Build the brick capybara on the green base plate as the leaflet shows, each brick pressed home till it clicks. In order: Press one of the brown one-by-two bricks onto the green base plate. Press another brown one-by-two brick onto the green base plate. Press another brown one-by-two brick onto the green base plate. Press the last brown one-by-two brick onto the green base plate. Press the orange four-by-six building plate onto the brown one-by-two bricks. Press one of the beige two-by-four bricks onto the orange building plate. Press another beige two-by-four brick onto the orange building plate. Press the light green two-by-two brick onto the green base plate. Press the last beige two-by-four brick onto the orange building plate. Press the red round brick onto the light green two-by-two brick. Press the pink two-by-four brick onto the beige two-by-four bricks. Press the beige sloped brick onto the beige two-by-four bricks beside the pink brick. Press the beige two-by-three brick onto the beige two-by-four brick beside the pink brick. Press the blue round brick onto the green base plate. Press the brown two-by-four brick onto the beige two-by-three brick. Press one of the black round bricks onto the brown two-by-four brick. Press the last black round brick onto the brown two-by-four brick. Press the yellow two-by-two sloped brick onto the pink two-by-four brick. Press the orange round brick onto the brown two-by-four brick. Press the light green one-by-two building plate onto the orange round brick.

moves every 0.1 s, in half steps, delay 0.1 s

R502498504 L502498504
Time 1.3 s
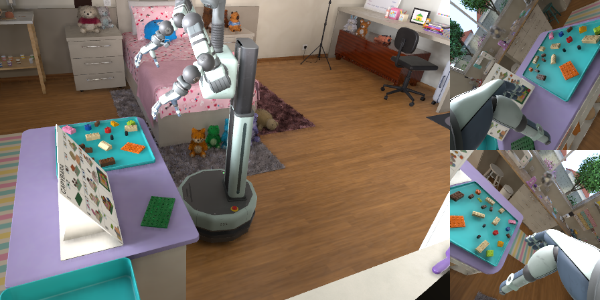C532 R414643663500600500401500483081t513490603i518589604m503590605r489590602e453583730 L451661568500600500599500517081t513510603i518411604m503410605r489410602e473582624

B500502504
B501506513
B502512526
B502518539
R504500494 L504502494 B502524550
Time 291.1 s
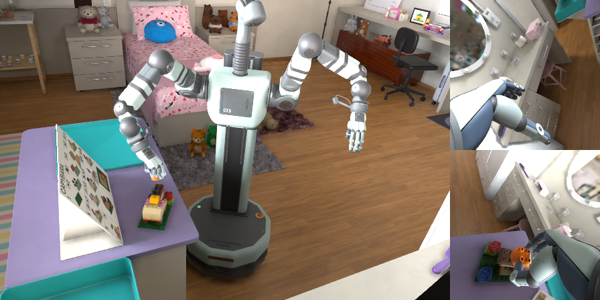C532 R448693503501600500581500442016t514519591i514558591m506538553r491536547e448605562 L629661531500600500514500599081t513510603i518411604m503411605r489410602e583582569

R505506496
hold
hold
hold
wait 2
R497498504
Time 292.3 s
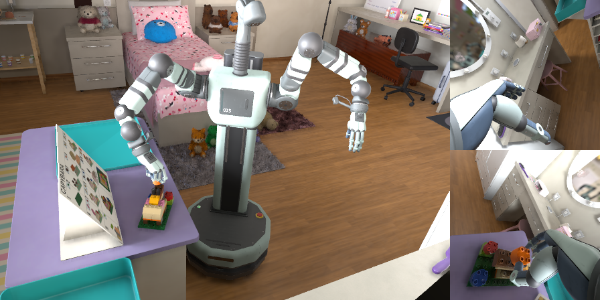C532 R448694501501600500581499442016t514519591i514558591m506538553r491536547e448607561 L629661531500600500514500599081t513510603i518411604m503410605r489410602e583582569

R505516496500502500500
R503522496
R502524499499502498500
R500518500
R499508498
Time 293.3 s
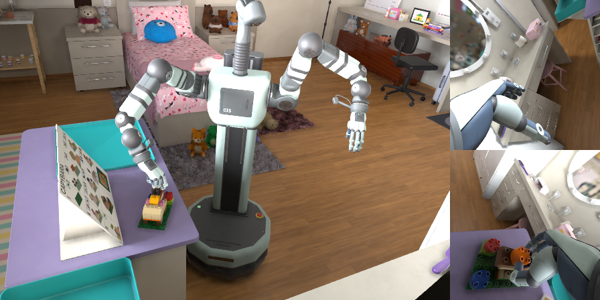C532 R449701499501600500581499441016t514519591i514558591m506538553r491536547e447612558 L629661531500600500514500599081t513510603i518411604m503410605r489410602e583582569

hold
R501502502t500510497i502487495
R501506502t501511496i503486494
R501510502t501512496
R500514500
R500516500
R501518502
R501516502
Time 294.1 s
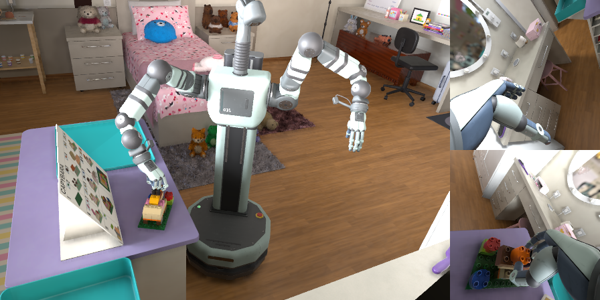C532 R449702499501600499580498441016t515519590i515558591m506538553r491536547e447613558 L629661531500600500514500599081t513510603i518411604m503410605r489410602e583582569

R501516502
R501516502
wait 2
R500508500t500506499i500493498
R500502500t500501500i500499500
R500500500t500499500i500501500
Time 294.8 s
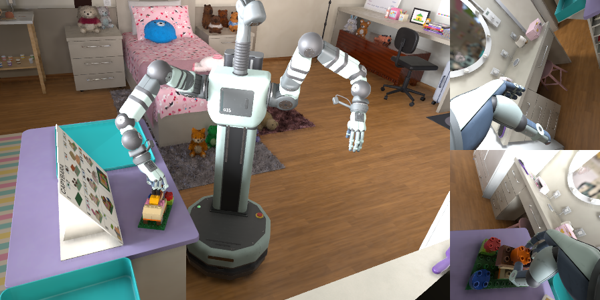C532 R449702499501600499581498441016t515519591i515558591m506538553r491536547e447613558 L629661531500600500514500599081t513510603i518411604m503410605r489410602e583583569

R498498501
R499494503t499498500i500501500
R499490503
R501482502t499495500i500505500
R498474505i499506500m500499504r500499504
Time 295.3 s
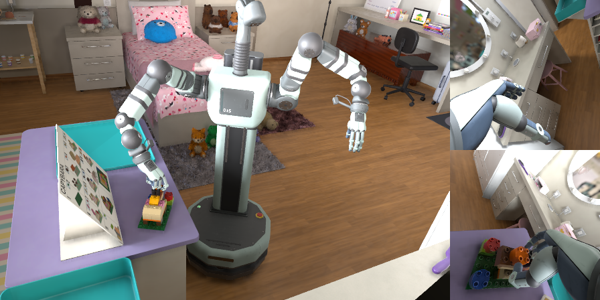C532 R449701499501600500581499441020t514516591i515560591m506538553r491536547e447612558 L629661531500600500514500599081t513510603i518411604m503410605r489410602e583582569

R489466519500502500500t499498500m500500505
R475464536500504500500i498501500m500500505r500499504
R453474560500510500500m500500505r500499504
R435490582500516500500r500499504
R427502594500520500500m500499503
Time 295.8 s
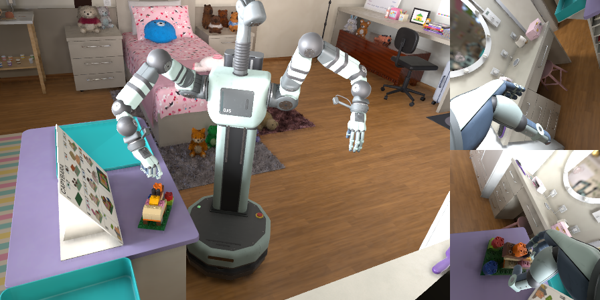C532 R441693509501600499577499436025t513513591i513565591m506537560r491534553e446604564 L629661531500600500514500599081t513510603i518411604m503410605r489410602e583582569

R425508598500524500500r500500502
R425510598500526500500
R425510598498526501500
R422510597498526501500
R421512595500524500500
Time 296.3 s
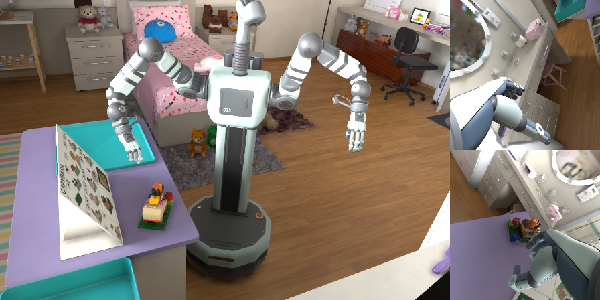C532 R421696535501600498560497420024t513514591i513565591m506536562r491534555e437598576 L629661531500600500514500599081t513510603i518411604m503410605r489410602e583582569

R418512592502524499500
R412512586500526500500e451514541
R407512580500526500500
R404512572500526500500
R397514562500526500500
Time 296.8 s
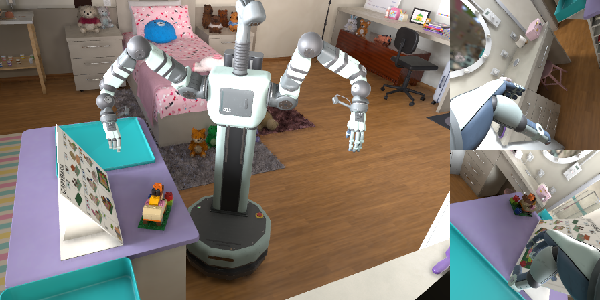C532 R396700559502600497538497408024t513514591i513565591m506536562r491534555e422601589 L629661531500600500514500599081t513510603i518411604m503410605r489410602e583582569

R392516552499526503500
R386518541499526503500
R387520532500526500500
R399526526500522500500
R416532520498516501500
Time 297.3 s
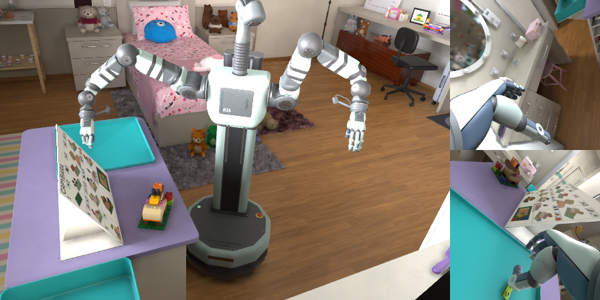C532 R366706572501600497515497401024t513514591i513565591m506536562r491534555e407613604 L628661531500600500514500599081t513510603i518411604m503410605r489410602e583582569

R440538513499510503500
R464540508
R485532505
R496520502
hold
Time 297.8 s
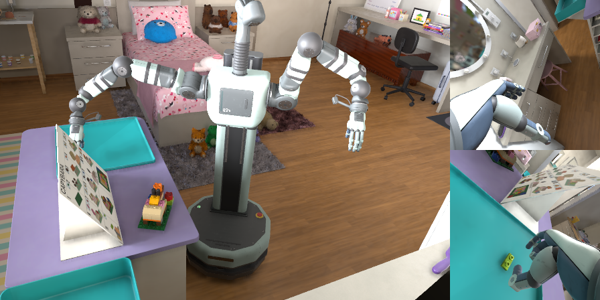C532 R354716574501600497509497400024t513514591i513565591m506536562r491534555e400629612 L628661531500600500514500599081t513510603i518411604m503410605r489410602e583582569

R503500501
R503498501
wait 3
R504498500
R506496499
hold
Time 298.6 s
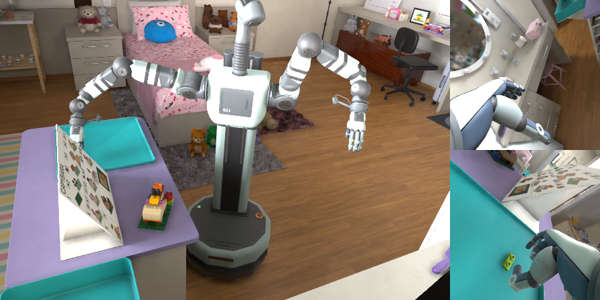C532 R354717574500600497509497400024t513514591i513565591m506536562r491534555e400630612 L628661531500600500514500599081t513510603i518411604m503411605r489410602e583582569

hold
hold
R502508504t500503500i500497500
R501518506t501504500i501495500
R501528506t501504500
R503532505
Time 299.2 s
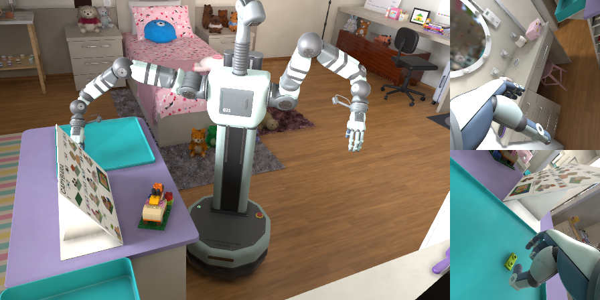C532 R354719574500600497509497400021t513516591i514562591m506536562r491534555e400631612 L628661531500600500514500599081t513510603i518411604m503410605r489410602e583582569

R502526504t500502500
R501516502t500499500i500498500
Rt500503498i501494498m500500498r500500498
Rt500501500i499500500m500501500r501500500
Ri499502501m500500501
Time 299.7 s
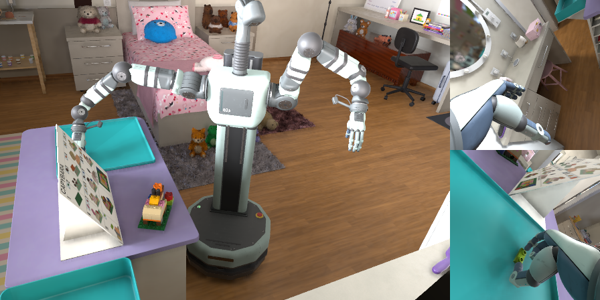C532 R354725575500600497509497400016t514518590i514558591m506536562r491534555e399635613 L628661531500600500514500599081t513510603i518411604m503410605r489410602e583582569

Rr500500501
Rt500501500i500499500
Rt501504500i501495500
Rt501505500
Ri500495500
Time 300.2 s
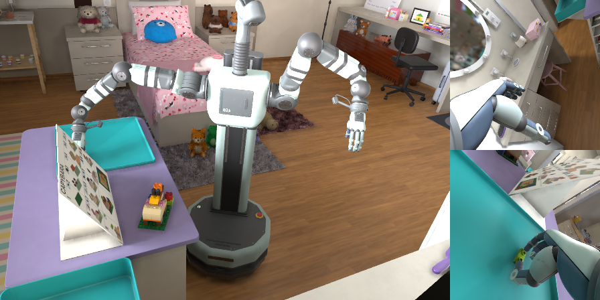C532 R354725575500600497509497400012t514522591i515556591m506536563r491534555e399635613 L628661531500600500514500599081t513510603i518411604m503410605r489410602e583582569

Rt500499500i500499500
Rt500502498i501497498m500500498r500500499
Ri501496498m500500497r500500497
R502488504t500504498i500496498
R504470503t500505498i500495498m500500497r500500498
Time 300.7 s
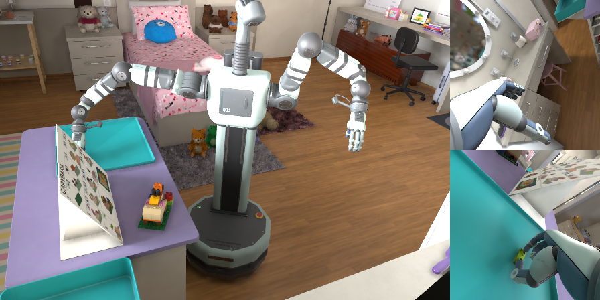C532 R354725575500600497509497400011t514522590i515555591m506536560r491534553e399635613 L628661531500600500514500599081t513510603i518411604m503410605r489410602e583582569

R506444499m500500497r500500498
R517422499500502500500t500504499i501494498r500500498
R545414492m500500497r500500498
R577418485500504500500e550396461
R601434479500506500500m500500497r500501498e564398452
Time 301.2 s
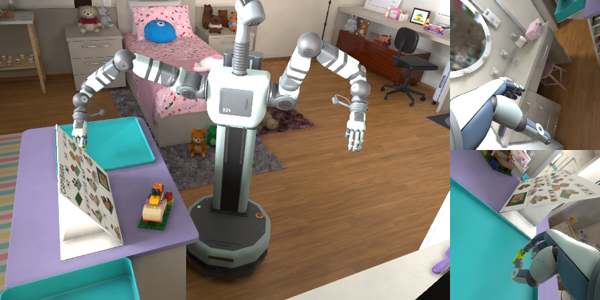C532 R361707573500600497508497400011t514522591i514555592m506536556r491534550e403621608 L628661531500600500514500599081t513510603i518411604m503410605r489410602e583582569

R614452475500506500500
R617464467499504498500
R614472457499504498500t500505498m500501499r500501498
R612476447501506497500
R609478440501506497500
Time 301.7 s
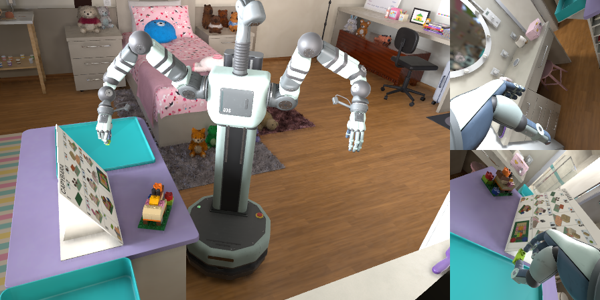C532 R391695563499600496502496400011t514522591i514555592m506537553r491536548e423597594 L628661531500600500514500599081t513510603i518411604m503410605r489410602e583583569

R604484430500504500500
R599488424500504500500
R591490417499506498500
R586494410499506498500
R581498406499506498500
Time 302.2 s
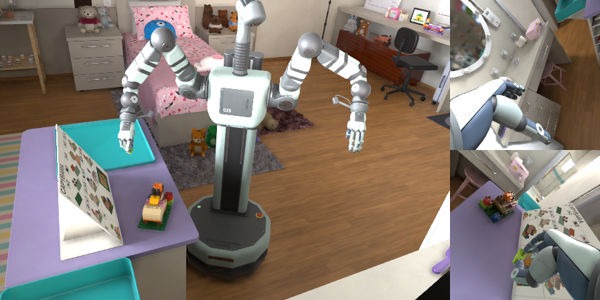C532 R418691541500600496496496400012t514522591i514555592m506537553r491536547e447589580 L629661531500600500514500599081t513510603i518411604m503410605r489410602e583583569

R579498405500506500500
R579498405498506501500
R578500408e579520471
R572502413499504498500e551514482
R561504422499504498500e523508491
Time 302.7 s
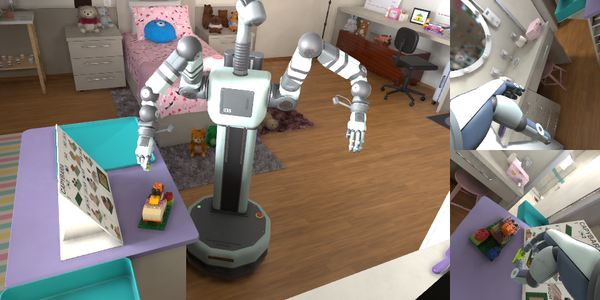C532 R440691514499600497492497400012t514522591i514555592m506537553r491536547e473592569 L629661531500600500514500599081t513510603i518411604m503410605r489410602e583582569

R549504439e500504496
R536506454e497506493
R522508472e501512488
R509510487e503512488
R503506496e501508493
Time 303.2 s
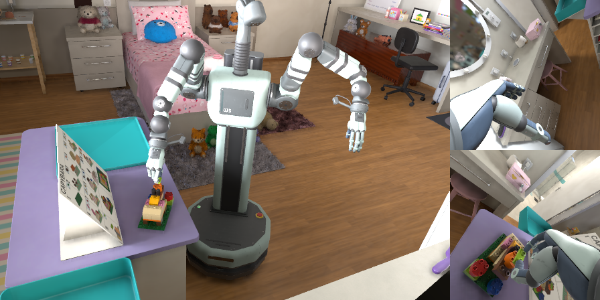C532 R451693500500600496490496401012t514522591i514555592m506537553r491536547e476595567 L629661531500600500514500599081t513510603i518411604m503410605r489410602e583582569

Re500504496
hold
R499500503500502500500
R499500503
hold
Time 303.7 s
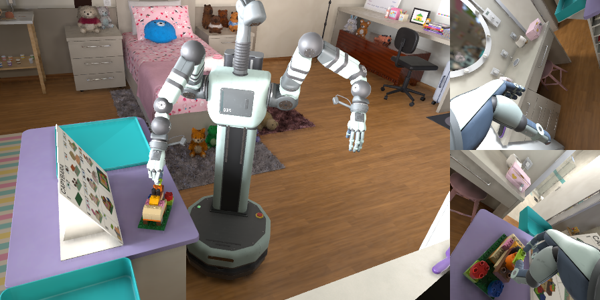C532 R451694500500600496489496401012t514522591i514555592m506537553r491536547e476595566 L629661531500600500514500599081t513510603i518411604m503410605r489410602e583582569

hold
hold
R496498502
R495500503
R495500504
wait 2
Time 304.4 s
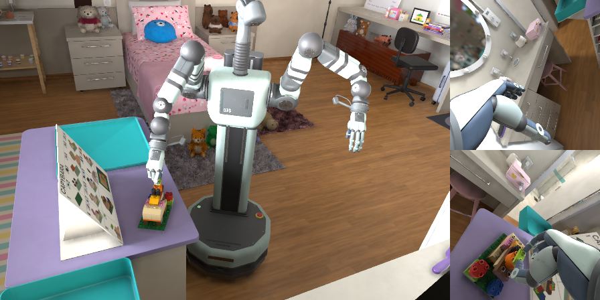C532 R451694500500600496489496401012t514522591i514555592m506537553r491536547e476595566 L629661531500600500514500599081t513510603i518411604m503411605r489410602e583582569

R500502500499500498500
R501506497
R503506496501500497500
R501506497500500496500
R500506500
R498506501
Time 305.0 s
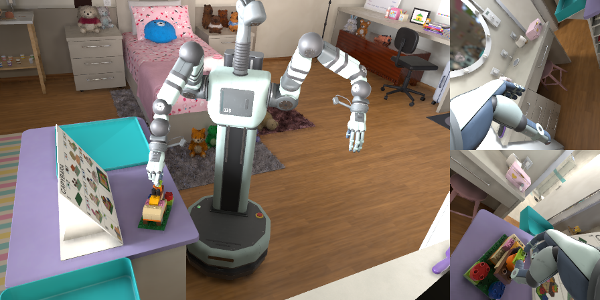C532 R451695499502600497489497401012t514522591i514555592m506537553r491536547e475596565 L629661531500600500514500599081t513510603i518411604m503410605r489410602e583582569

R498504501
R499502503
hold
R499502503
hold
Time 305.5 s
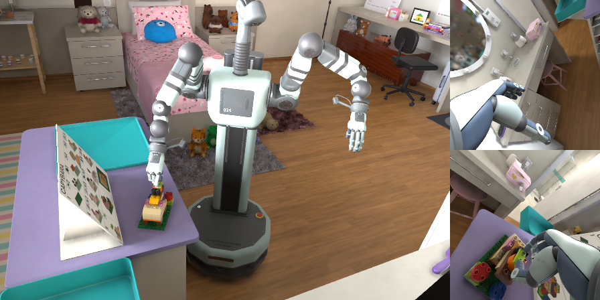C532 R451696499502600496489496401011t514522591i514555592m506537553r491536547e474597564 L629661531500600500514500599081t513510603i518411604m503410605r489410602e583582569

hold
R499498503
R499496503501500502500
R502496504
hold
R499500503499502503500
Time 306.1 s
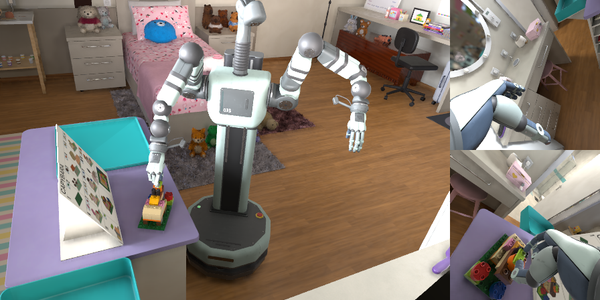C532 R451696499502600497489497401011t514522591i514555592m506537553r491536547e475597565 L629661531500600500514500599081t513510603i518411604m503410605r489410602e583582569

R498504501
R499508503
R498510501501500502500
R498512501
R500514500
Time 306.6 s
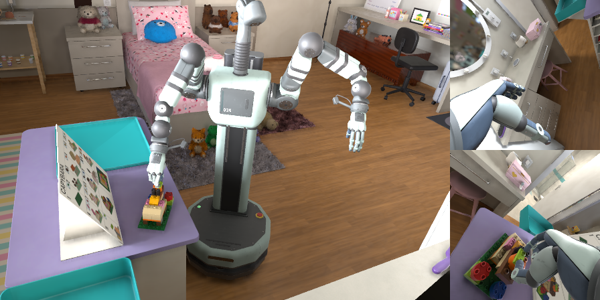C532 R451697499500600497488497401011t514522591i514555592m506537553r491536547e476597564 L629661531500600500514500599081t513510603i518411604m503410605r489410602e583582569

R500512500
hold
hold
R498506501t500502499i500497499
R498502501t500500501i500499500
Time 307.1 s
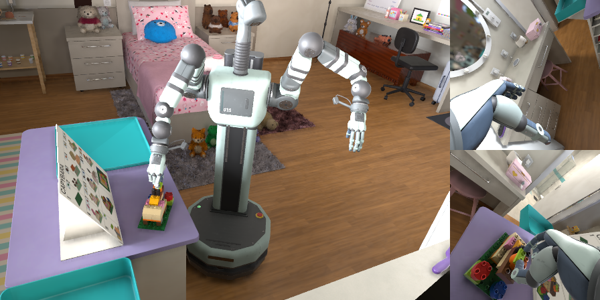C532 R451698499499600497488496401012t514522590i514555591m506537553r491536547e476598564 L629661531500600500514500599081t513510603i518411604m503410605r489410602e583582569

R498498501t500499500i500501500
hold
R499496503t500498500i500502500
R499490503i500502500
R497482504t499495500i499506500m500499503r500499503
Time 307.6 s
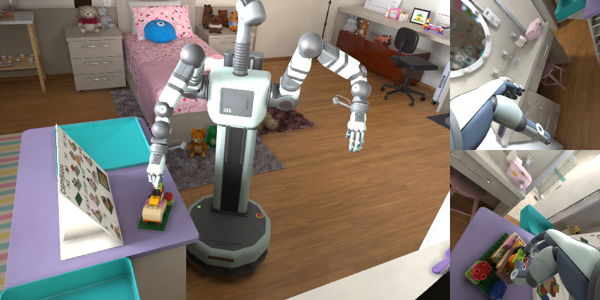C532 R451697498500600497488497401014t514521590i514557592m506537553r491536547e476598564 L629661531500600500514500599081t513510603i518411604m503411605r489410602e583582569

R498472505t499492500i499508500m500499506r500499504e486482518
R499456512t498491500i499509500m500499506r500499504e482468533
R502440523m500500505r500499505e497460546
R505432542t500497500m500501503r500499504
R508434554m500501502
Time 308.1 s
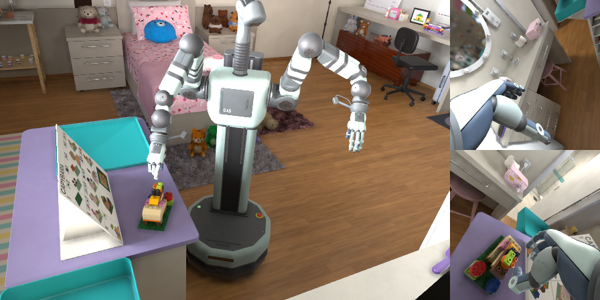C532 R452686502500600497489497401028t512511591i513567592m506536560r492534553e475591572 L629661531500600500514500599081t513510603i518411604m503410605r489410602e583582569

R507446552r500500502
R505458542500500500500m500500501
R502472528
R500484518
hold
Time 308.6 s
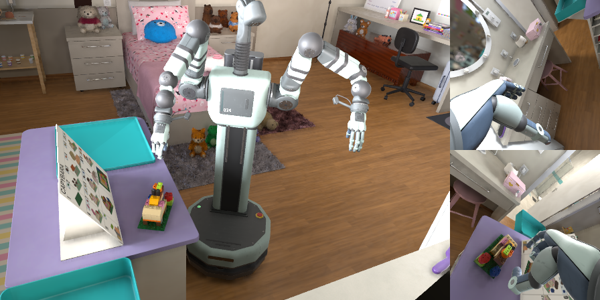C532 R454674513500600497489497401029t513510591i513568592m506537562r491534556e479582586 L629661531500600500514500599081t513510603i518411604m503410605r489410602e583582569

hold
hold
hold
hold
hold
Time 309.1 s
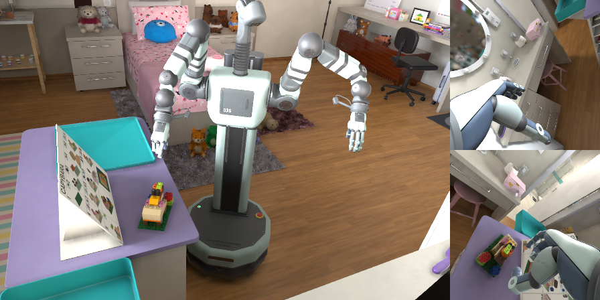C532 R454673513500600497489497401029t513510591i513568592m506537562r491534556e479581588 L629661531500600500514500599081t513510603i518411604m503410605r489410602e583582569

hold
hold
hold
hold
hold
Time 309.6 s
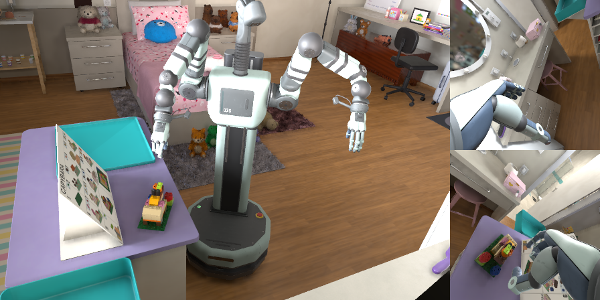C532 R454673513500600497489497401029t513510591i513568592m506537562r491534556e479581587 L629661531500600500514500599081t513510603i518411604m503410605r489410602e583582569

done
